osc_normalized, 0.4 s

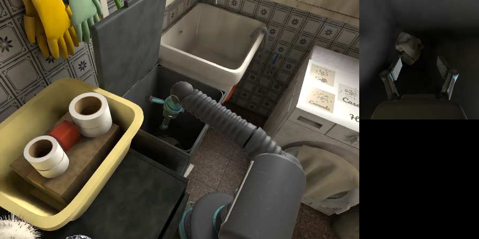R 463 249 315, 34 15 -93, 89 -38 26, 83. Camera -107 417 1066, 57 -24 -79, -29 -95 8

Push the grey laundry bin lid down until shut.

[-0.008, 0.113, 0.561, 0.121, -0.235, -0.251, -0.99]
